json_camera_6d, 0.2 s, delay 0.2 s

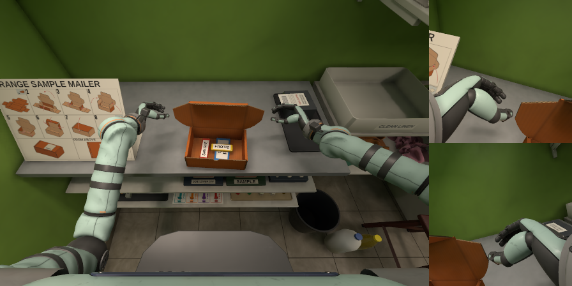R 206 -98 656, -89 -3 46, 26 -86 44, 22, tips 13 22 104, 17 56 105, 3 57 105. L -175 -107 662, 69 -5 72, 55 68 -48, 22, tips 12 -22 105, 18 -57 105, 3 -57 105. Base. Head 0 54. Camera 1527, 0 -57 -82
{"right": {"position": [0.206, -0.098, 0.656], "rotation": [-0.383, -0.505, -0.774, 0.256, -0.863, 0.436], "gripper": 0.022, "thumb": [0.013, 0.022, 0.104], "index": [0.017, 0.056, 0.105], "middle": [0.003, 0.057, 0.105]}, "left": {"position": [-0.175, -0.107, 0.662], "rotation": [0.468, -0.727, -0.502, 0.549, 0.684, -0.480], "gripper": 0.022, "thumb": [0.012, -0.022, 0.105], "index": [0.018, -0.057, 0.105], "middle": [0.003, -0.057, 0.105]}, "base": [0.000, 0.000, 0.000], "head": [0.000, 0.949]}

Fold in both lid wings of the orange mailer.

{"right": {"position": [0.194, -0.101, 0.657], "rotation": [-0.536, -0.586, -0.608, 0.250, -0.798, 0.548], "gripper": 0.022, "thumb": [0.012, 0.022, 0.104], "index": [0.017, 0.056, 0.105], "middle": [0.003, 0.057, 0.105]}, "left": {"position": [-0.159, -0.108, 0.662], "rotation": [0.471, -0.724, -0.505, 0.542, 0.689, -0.482], "gripper": 0.022, "thumb": [0.012, -0.022, 0.105], "index": [0.018, -0.057, 0.105], "middle": [0.004, -0.057, 0.105]}, "base": [0.000, 0.000, 0.000], "head": [0.000, 0.949]}
